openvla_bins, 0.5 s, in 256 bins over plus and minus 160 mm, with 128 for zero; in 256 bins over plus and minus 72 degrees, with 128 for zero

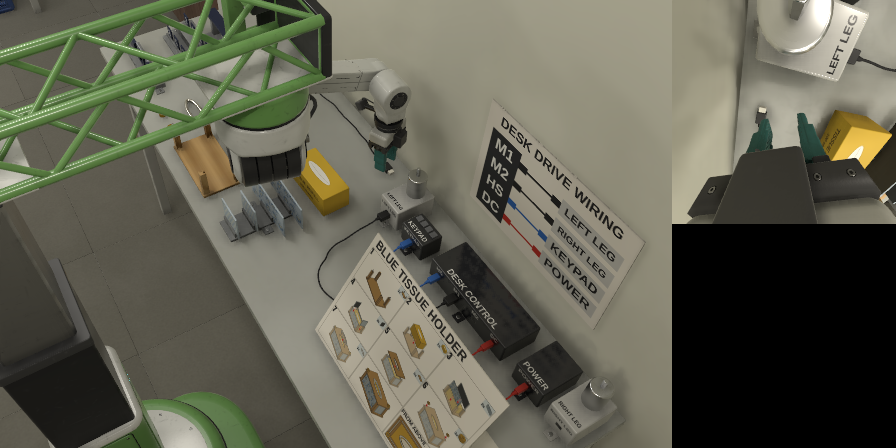R 124 -161 1746, 0 62 78, -57 64 -51, 38. Base. Camera 1370, 0 -62 -79

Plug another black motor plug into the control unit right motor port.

140 106 157 129 150 157 102 128 128 128
